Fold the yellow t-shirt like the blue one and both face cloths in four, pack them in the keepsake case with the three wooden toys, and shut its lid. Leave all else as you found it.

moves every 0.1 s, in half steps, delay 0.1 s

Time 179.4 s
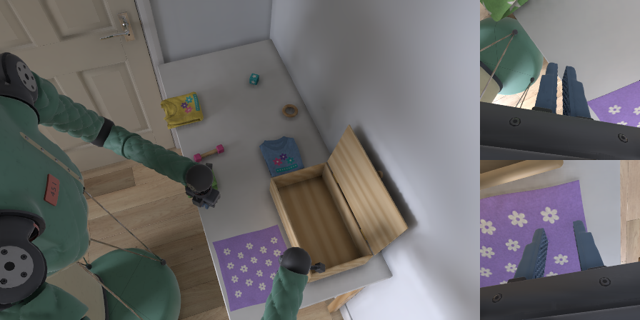C559 R536834322500600500529500404031e484739214 L466829386500600501588500452012e362805455

R501506496 L534492404500522500503
R502504498 L535494402500524498500
R502504498 L535496402498524498504
R502504498 L533498400498524500500e577498440
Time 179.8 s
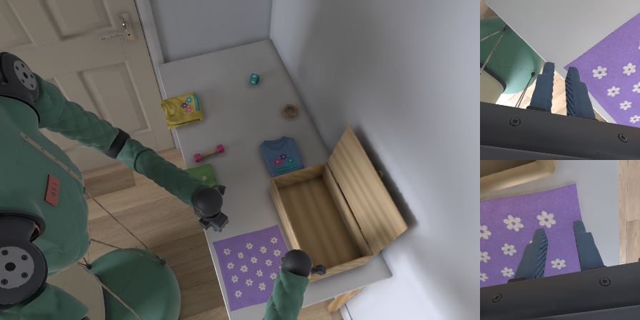C559 R537836321500600500529500404031e484739214 L473828365500600501578500438019e378807443

R502504498 L533502400500524500503e577494440
R500502498 L532504407500522500500e572492439
R500500498 L531504409500522500503e567490440
L528506416498522498500
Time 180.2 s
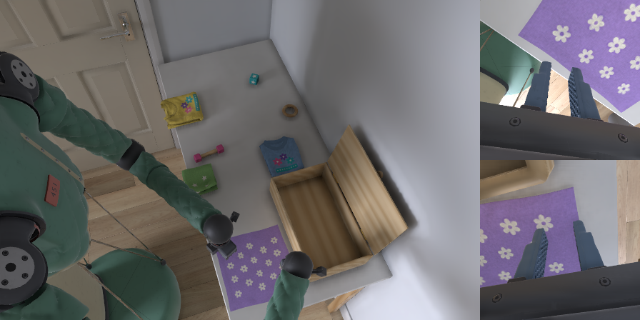C559 R538837320500600500529500404031e484740214 L481829344500600501566501425025e393807430

R498498502 L527508420498522498504
L523510427500520500500
L522508432500520500500
R498496500 L517510437498520498500
